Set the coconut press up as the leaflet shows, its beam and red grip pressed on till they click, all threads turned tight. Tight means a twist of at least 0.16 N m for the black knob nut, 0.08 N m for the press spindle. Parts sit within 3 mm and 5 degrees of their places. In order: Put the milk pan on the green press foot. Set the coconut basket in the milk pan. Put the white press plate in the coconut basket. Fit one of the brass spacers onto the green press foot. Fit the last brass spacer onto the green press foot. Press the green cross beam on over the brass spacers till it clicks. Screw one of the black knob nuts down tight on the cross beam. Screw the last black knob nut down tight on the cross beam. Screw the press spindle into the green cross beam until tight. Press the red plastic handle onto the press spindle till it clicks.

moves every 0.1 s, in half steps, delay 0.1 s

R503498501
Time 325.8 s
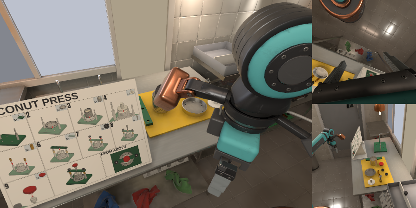C540 R536577292500600500452500412110

E505509
E517533
E535566
E552599
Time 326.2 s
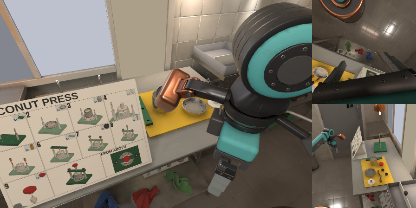C540 R536577293500600500452500412110

E566624
E573636
E572634
E563618
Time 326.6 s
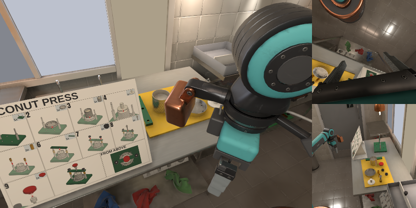C540 R536577293500600500452500412110

E547589
E528553
hold
hold
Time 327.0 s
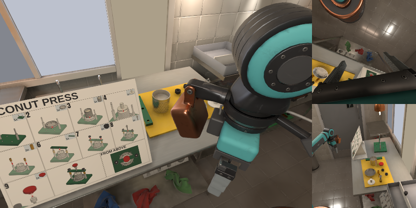C540 R536577293500600500452500412110

hold
hold
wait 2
B501500499
B505503494
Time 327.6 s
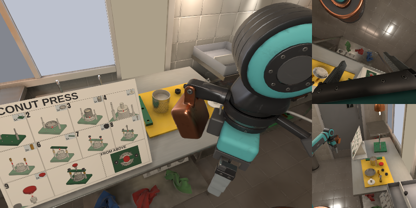C540 R536577293500600500452500412110

R502498499 B513507485
B523512475
B532516465
B539520456
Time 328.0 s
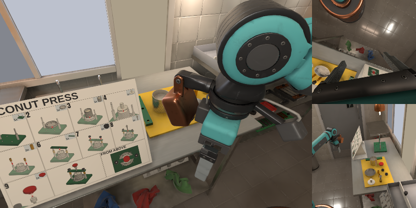C540 R530577301500600500447500415110

B546523448
B552526442
B557528437
B560529434
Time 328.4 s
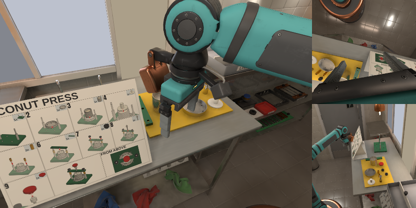C540 R516577327500600500434500425110

B561529432
B561529431
B560528432
B558527436
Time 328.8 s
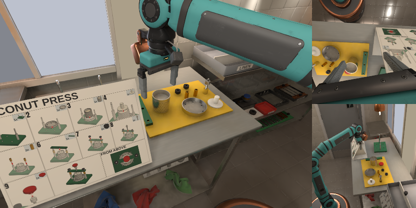C540 R505577362500600500420500440110

B554526441
B548524446
B541521453
B534517462
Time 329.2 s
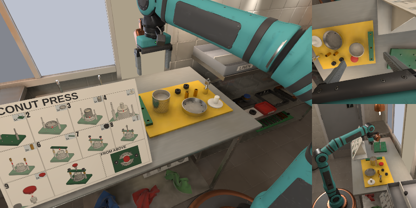C540 R501577394500600500411500455110

B525513471
B516509481
B507504491
hold
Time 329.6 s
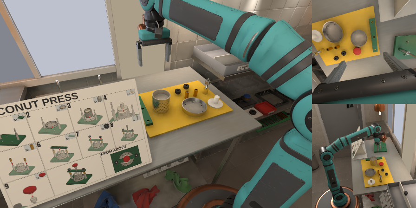C540 R502577408500600500408500462110

hold
hold
hold
R516508492504502502460
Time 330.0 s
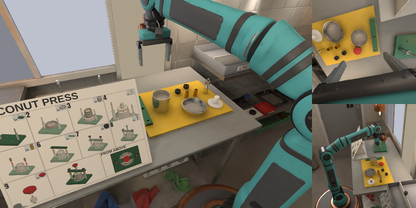C540 R502577408500600500408500462110

R535518482507504503460
R556530473515506506460
R571540468520510508460
R582548465528512511460
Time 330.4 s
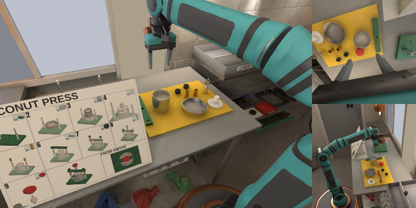C540 R508581405498600506407500464059

R589552462534516511478
R589552463538516511500
R587552465541516511500
R587550467541516510500
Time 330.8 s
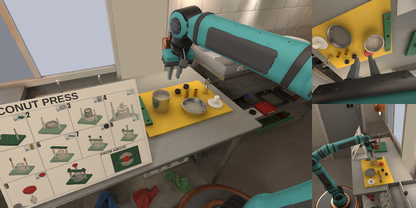C540 R524591398493596527404500473026

R585548467541518509500
R586546467541518508500
R586546469542516506500
R589548469542516505500
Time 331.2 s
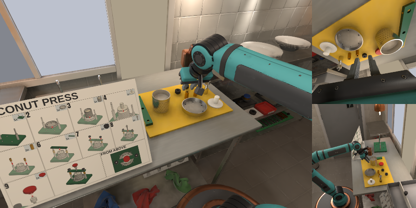C540 R540600393492586551401500484026

R590552469540516504500
R586554472536516502500
R581554478532514501500
R567550489526510502500
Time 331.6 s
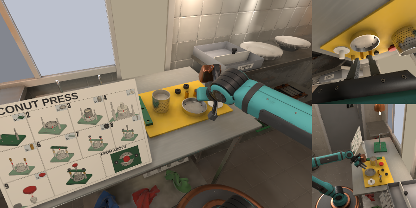C540 R556609388495570571400500494026

R554546497520508501500
R534536509
R518528516
R506518516502500498500
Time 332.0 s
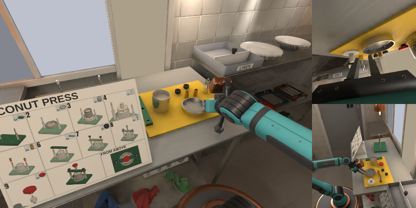C540 R565617387498562578400499498026

R502510512
hold
hold
hold
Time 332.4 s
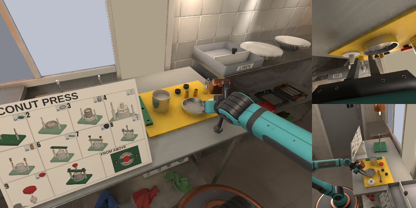C540 R565619389499561579400500498026

R498512510504510500500
R496524520508518500500
R496530530510520500500
R499528534510518500500
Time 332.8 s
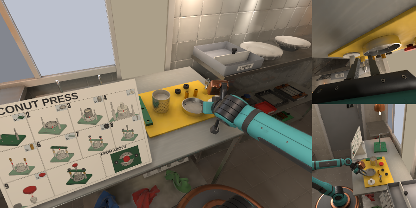C540 R565622391504559581400500505026

R502524532
R503520528
R502516522
R502512516
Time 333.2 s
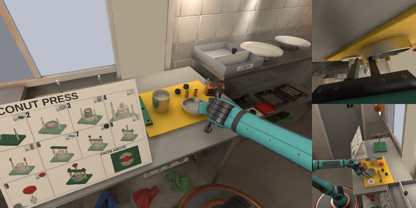C540 R565626397509556582401500511026

R501506510
hold
hold
R500498500500500500474
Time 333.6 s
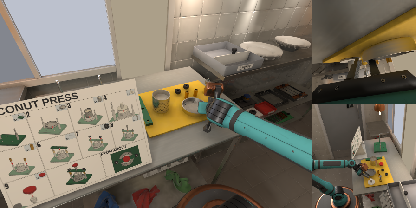C540 R565628399509556582401500511026

hold
hold
hold
hold
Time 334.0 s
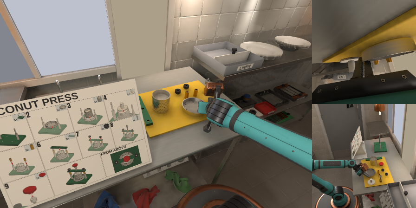C540 R565628399509556582401500511005

hold
R494476501
R488452501500496500500
R470424503500490500500
R452406505500482500500
R436394508500474502500
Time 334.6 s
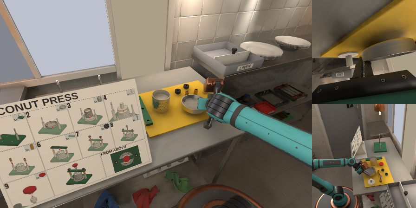C540 R563621399507557582400501509005

R428386508502470502500
R424384509502466502500
R422384509502464502500
R415388511500462502500
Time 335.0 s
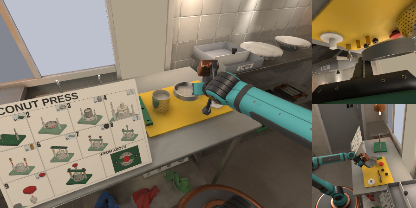C540 R551601401493557582400501491005

R410390509502460502500
R400398510502458500500
R394408511502456501500
R384420513501456503500
